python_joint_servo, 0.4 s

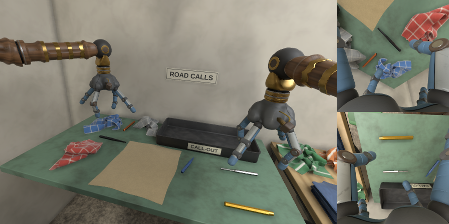R joints 93 43 -107 115 40 -97 -22, 491 -382 179, 1 -1 -100, 68 74 0, 107, tips 0 -70 179, 146 0 158, 0 57 179, -146 0 158. L joints 60 44 -89 96 44 -94 32, 639 288 176, 0 0 -100, -100 2 0, 105, tips 0 69 179, 146 0 157, 0 -56 179, -146 0 157. Torso joints 599. Base. Camera -42 -196 485, 90 22 -36, 26 -96 6
right.servo_j([1.631, 0.742, -1.869, 2.012, 0.701, -1.701, -0.379])
right.gripper.move(0.107)
right.move_thumb(0.000, -0.070, 0.179)
right.move_index(0.146, 0.000, 0.158)
right.move_middle(0.000, 0.057, 0.179)
right.move_ring(-0.146, 0.000, 0.158)
left.servo_j([1.048, 0.776, -1.558, 1.669, 0.776, -1.643, 0.566])
left.gripper.move(0.105)
left.move_thumb(0.000, 0.069, 0.179)
left.move_index(0.146, 0.000, 0.157)
left.move_middle(0.000, -0.056, 0.179)
left.move_ring(-0.146, 0.000, 0.157)
torso.move(0.599)
base.move(0.000, 0.000, 0.000)

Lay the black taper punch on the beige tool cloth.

right.servo_j([1.659, 0.810, -1.948, 2.055, 0.738, -1.650, -0.112])
right.gripper.move(0.070)
right.move_thumb(0.000, -0.049, 0.179)
right.move_middle(0.000, 0.037, 0.167)
left.servo_j([1.043, 0.778, -1.558, 1.663, 0.778, -1.640, 0.558])
left.gripper.move(0.069)
left.move_thumb(0.000, 0.049, 0.179)
left.move_index(0.145, 0.000, 0.158)
left.move_middle(0.000, -0.037, 0.167)
left.move_ring(-0.145, 0.000, 0.158)
